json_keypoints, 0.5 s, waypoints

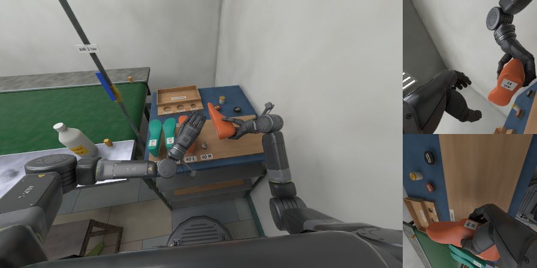R 528 -162 981, 59 79 -15, 9 -25 -96, 41, tips 15 17 124, 21 73 126, 4 74 125, -12 73 122, -28 71 109. L 478 -28 1036, 90 -32 -30, -12 49 -87, 70, tips 15 -4 125, 21 -89 126, 4 -89 126, -12 -90 121, -28 -92 108. Base. Head -5 50. Camera 71 -7 1456, 64 -5 -77, -8 -100 0
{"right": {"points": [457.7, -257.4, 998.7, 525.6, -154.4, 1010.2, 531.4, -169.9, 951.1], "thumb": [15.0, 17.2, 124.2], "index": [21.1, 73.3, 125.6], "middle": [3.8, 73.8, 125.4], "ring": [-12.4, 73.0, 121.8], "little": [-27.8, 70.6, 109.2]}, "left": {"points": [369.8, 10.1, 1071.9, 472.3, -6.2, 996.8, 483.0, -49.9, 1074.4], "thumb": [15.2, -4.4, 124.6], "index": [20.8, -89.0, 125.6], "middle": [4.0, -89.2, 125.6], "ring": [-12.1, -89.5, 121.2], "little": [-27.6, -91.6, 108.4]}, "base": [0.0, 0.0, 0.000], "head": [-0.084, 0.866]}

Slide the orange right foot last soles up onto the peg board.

{"right": {"points": [452.1, -249.3, 1000.2, 519.3, -153.9, 1036.5, 521.0, -148.9, 990.1], "thumb": [15.2, 50.1, 114.3], "index": [20.1, 55.4, 120.3], "middle": [4.0, 64.1, 122.2], "ring": [-12.5, 66.8, 120.2], "little": [-27.3, 68.2, 109.1]}, "left": {"points": [368.8, -0.4, 1072.1, 470.7, -38.3, 1004.3, 477.8, -65.4, 1089.7], "thumb": [15.2, -4.3, 124.6], "index": [20.8, -89.2, 125.6], "middle": [4.1, -89.4, 125.6], "ring": [-12.1, -89.7, 121.2], "little": [-27.6, -91.9, 108.5]}, "base": [0.0, -0.1, 0.000]}
